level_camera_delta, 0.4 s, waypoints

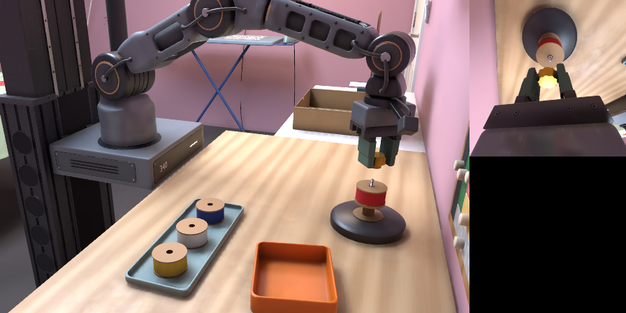R 262 288 722, 0 100 1, -97 0 -24, 32. Base. Camera 426, 0 37 93, 100 0 0

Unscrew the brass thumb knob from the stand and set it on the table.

R519534549500598501490 B500500500
